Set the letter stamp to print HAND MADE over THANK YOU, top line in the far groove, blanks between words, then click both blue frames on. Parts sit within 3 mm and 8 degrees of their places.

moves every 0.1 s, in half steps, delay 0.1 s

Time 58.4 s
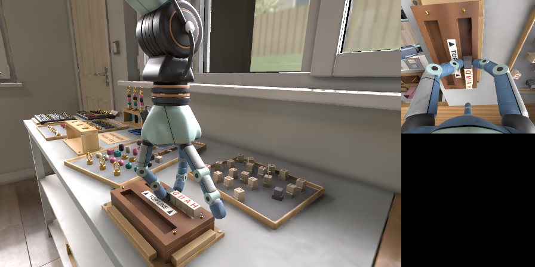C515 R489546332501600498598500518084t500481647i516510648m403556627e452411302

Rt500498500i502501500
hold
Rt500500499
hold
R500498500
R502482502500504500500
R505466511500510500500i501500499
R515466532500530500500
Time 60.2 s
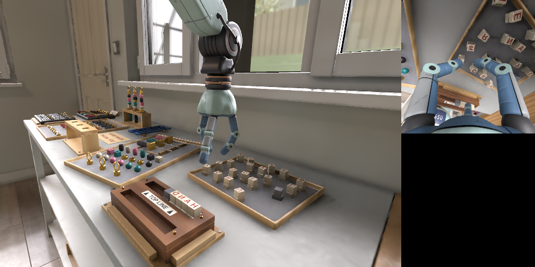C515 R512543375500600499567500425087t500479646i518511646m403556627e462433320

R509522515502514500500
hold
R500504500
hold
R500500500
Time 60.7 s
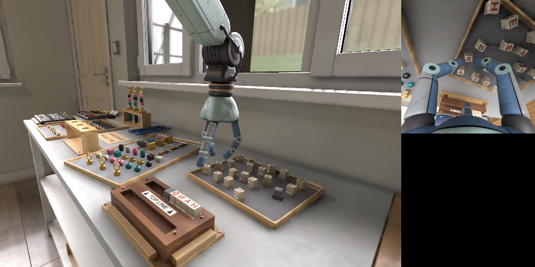C515 R513547378500600500559500419087t500479646i518511646m403556627e464438323

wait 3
R500506498
R502516496
R502522498
R502526500
R500522500
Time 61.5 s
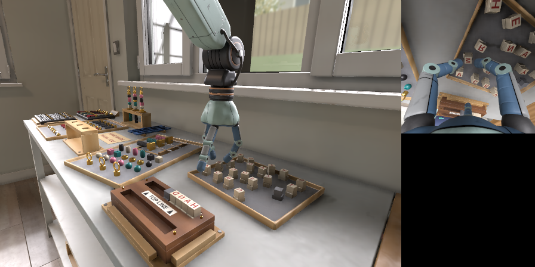C515 R514549378500600500559500419087t500479646i518511646m403556627e465439324

R500512500
R500504500
R500502500
hold
hold
Rt500502501i498499501
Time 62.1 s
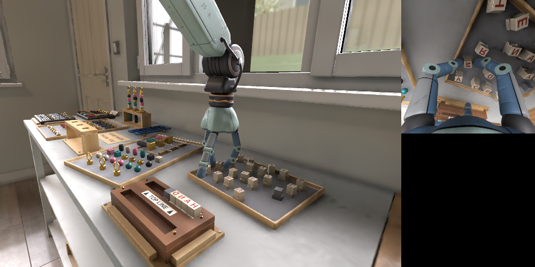C515 R514553378500600500559500420087t500479646i518511646m403556627e465441325

hold
hold
Rt500504500i498498500
Rt500504499i497498499
hold
Ri497499499
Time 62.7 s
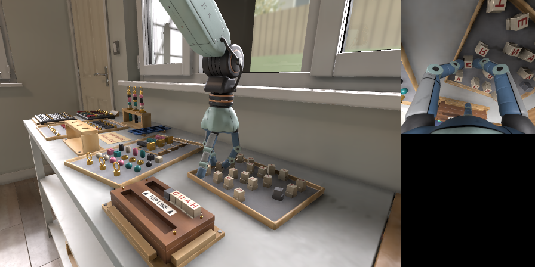C515 R514553378500600500559500420082t500483647i516509647m403556627e465441325

Ri497498499
Rt500502499
Ri498497499
Ri498496499
Rt500502500
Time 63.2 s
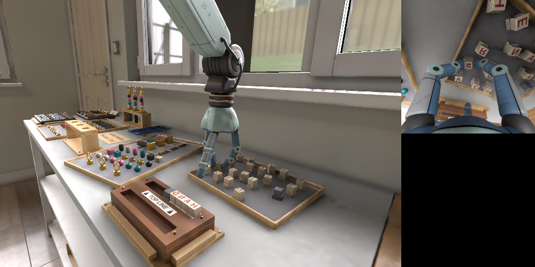C515 R514553378500600500559500420080t500484647i514509647m403556627e465441325

R500498500i498496499
R500482500
R498466498498498500500
R491452487496484500500
R483448472496468502500
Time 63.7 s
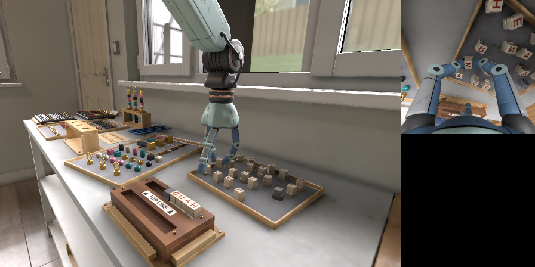C515 R513548377500600499561500421080t500484647i515508647m403556627e464437323

R467452450493452505500
R455464431491442507500
R446472418491438507500
R440482414491442507500
R439490411491442509500
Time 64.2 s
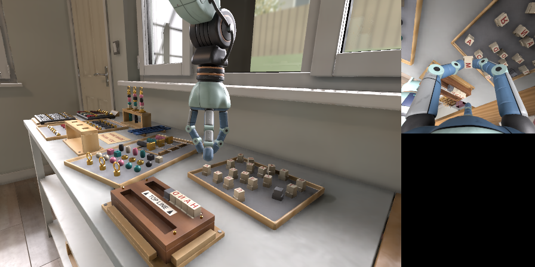C515 R504538363498600493589499454080t500484647i515508647m403556627e458424315

R442494414491442509500
R449500426493446509500
R458504439493452511500
R470506457493460509500
R479508472495468508500
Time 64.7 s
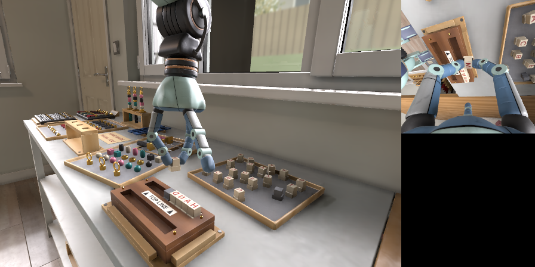C515 R488536340495599485599507508080t500484647i515508647m403556627e450412306

R486510482497480506500
R491510487498488504500
R497506494498494502500
hold
hold
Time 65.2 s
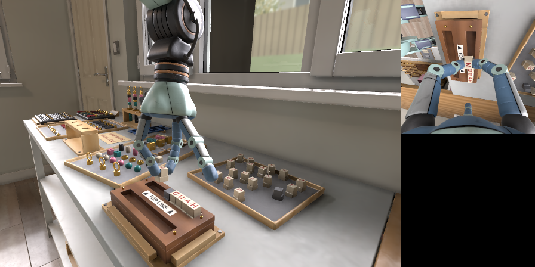C515 R486538336494598482597510522080t500484647i515508647m403556627e450412306

hold
hold
R502512500498500500500
R502522500496498500500
R502522500
R502516500
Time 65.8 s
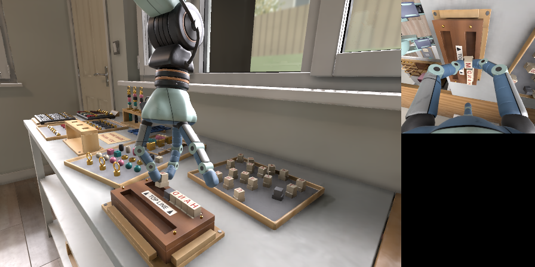C515 R486541336494598480597511522080t500484647i515508647m403556627e451414307

R502510498
R502506500
R502504502
R502504502
R502504502
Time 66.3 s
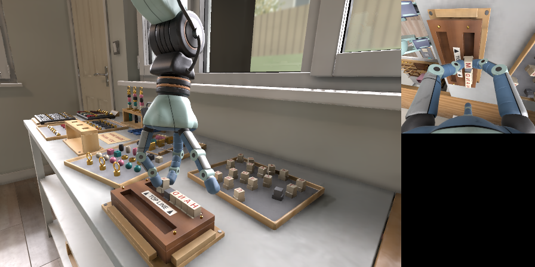C515 R486544336494598480597511522080t500484647i515508647m403556627e452415309

R502504500500500498500
R498504496507500493500
R497506492513500487500
R499506488517500488500
R503506486517502492500
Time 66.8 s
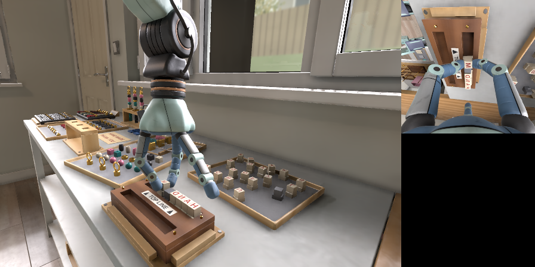C515 R486545335500599486597503523080t500484647i515508647m403556627e451414307

R505504490514502499500
R503506494512500505500
hold
hold
hold
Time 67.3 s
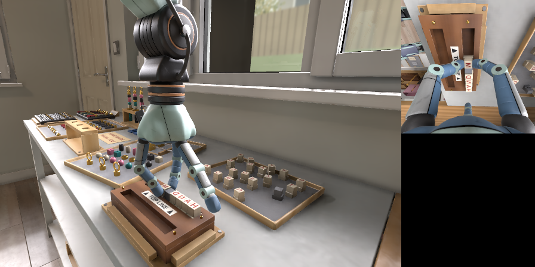C515 R487546334500600496597501522080t500484647i515508647m403556627e451412303

Rt500498500i502501500
hold
hold
Rt500498500i502501500
hold
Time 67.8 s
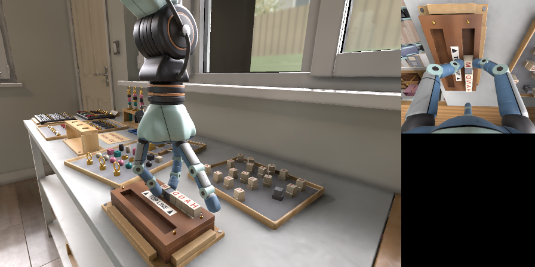C515 R487546334500600496597501522083t500482647i516509647m403556627e451412303

Ri502501500
Rt500498499
hold
Ri500501499
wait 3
R502484502
R503470506502498500500
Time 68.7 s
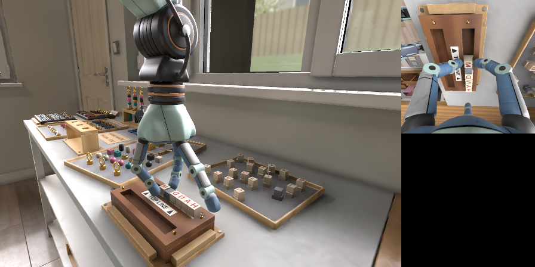C515 R487546334500600496597501522086t500479646i518511646m403556627e451412303

R513466526502494500500
R527470549502490500500
R539480572502488500500
R546492583502488500500
R547502587502488500500
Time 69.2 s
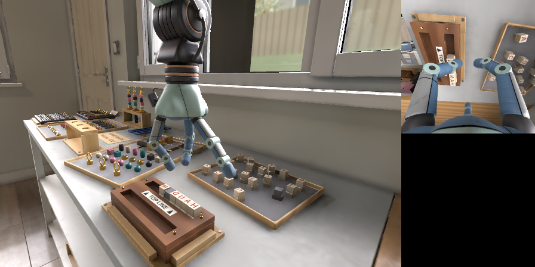C515 R494539346500600498595501530086t500479646i518511646m403556627e451412304

R548508585502488500500
R542514577502490498500
R535518566504490498500
R529520551504490498500
R522522538502492498500
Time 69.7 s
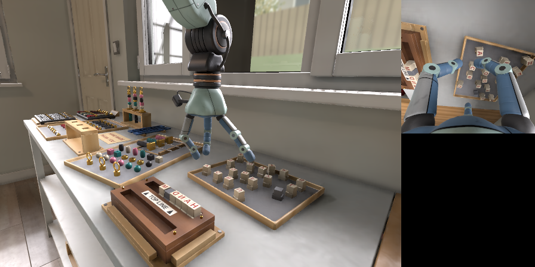C515 R505542367500600499592500540086t500479646i518511646m403556627e458425316

R512522523
R507520513502498500500
hold
hold
hold
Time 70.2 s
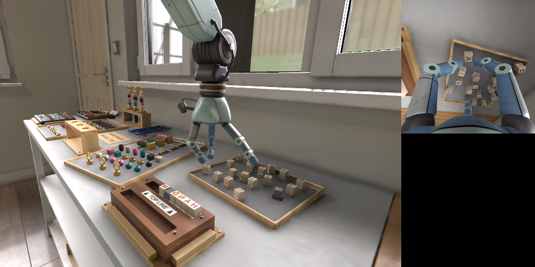C515 R508546372500600500590500543086t500479646i518511646m403556627e461432320

hold
hold
R500510500
R502520500
R502524500
R502522500
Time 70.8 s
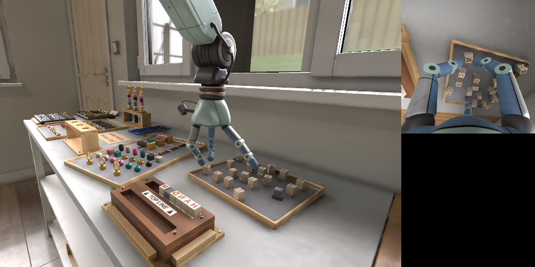C515 R508549372500600500590500543086t500479646i518511646m403556627e462433321

R500518500
R500512500
R500506500
hold
hold
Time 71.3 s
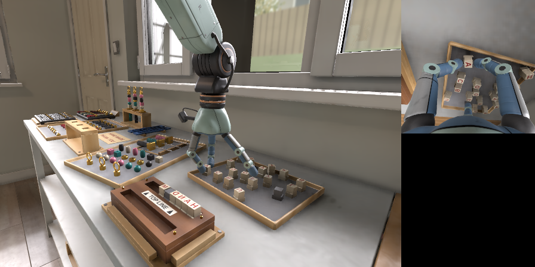C515 R508553372500600500590500543086t500479646i518511646m403556627e463435322

Rt500502501i498499501
hold
hold
Rt500504500i498498500
Rt500504499i497498499
hold
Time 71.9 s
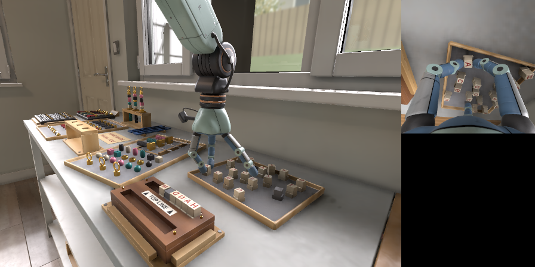C515 R508553372500600500590500543082t500483647i516509647m403556627e463435322

hold
Rt500502499i497498499
hold
hold
R500484500t500502500i498497500
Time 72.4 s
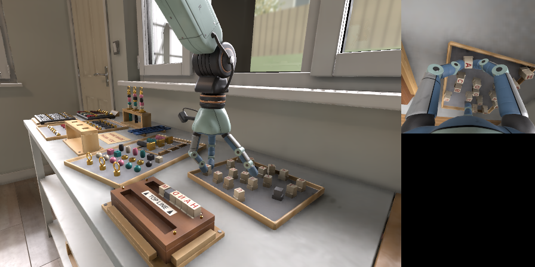C515 R508553372500600500590500543080t500484646i514509647m403556627e463435322

R498466498498502500500i499496499
R489450487496504500500
R479442472496506502500
R463450450492510503500
R449462430490512503500
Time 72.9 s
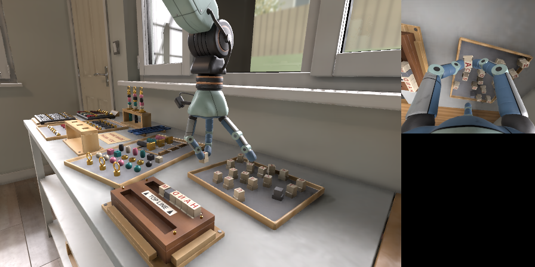C515 R505541368500600498592501539080t500484647i515508647m403556627e459428318

R442476422490512503500
R442486422490512503500
R447494426490512503500
R453500433490510503500
R461504448492510503500
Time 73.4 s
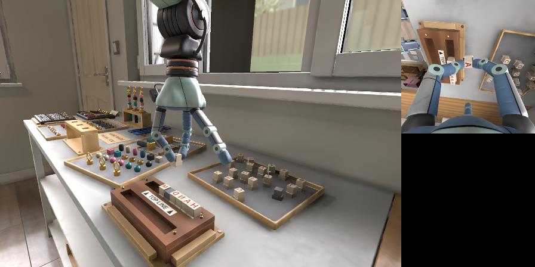C515 R490536347497599489596506528080t500484647i515508647m403556627e451414308

R468508459492510503500
R479512472
R489512485496502502500
hold
hold
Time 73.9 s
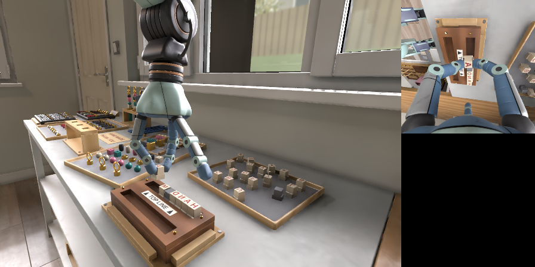C515 R484539338495599484597509522080t500484647i515508647m403556627e448411305

R500500500
hold
hold
R502510500498502500500
R502520500496504500500
R502522500496504500500
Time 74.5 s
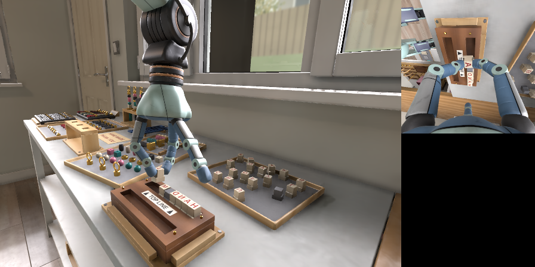C515 R484540338495598483597509521080t500484647i515508647m403556627e449412306

R500516500
R500510500
R500506500
R502506500
R504504502
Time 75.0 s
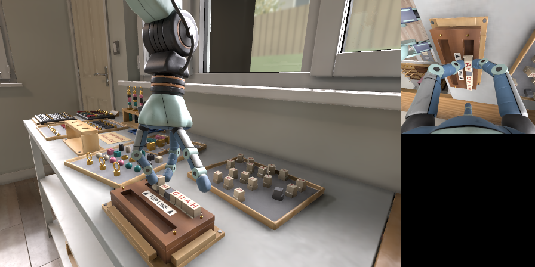C515 R484544338495598482598509520080t500484647i515508647m403556627e451415309

R502504502
R500504500502500500500
R498506496507500493500
R497506492513500487500
R499506490517500488500
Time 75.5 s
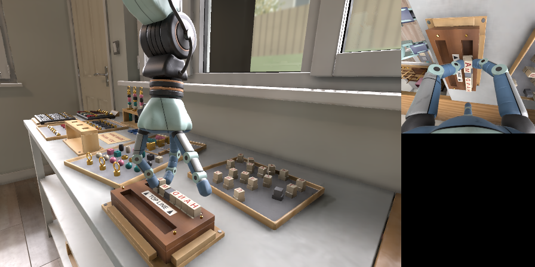C515 R484545338498599485598505520080t500484647i515508647m403556627e451414308

R503504488519500492500
R503504490514500499500
R500504496512500505500
hold
R502502500502500502500
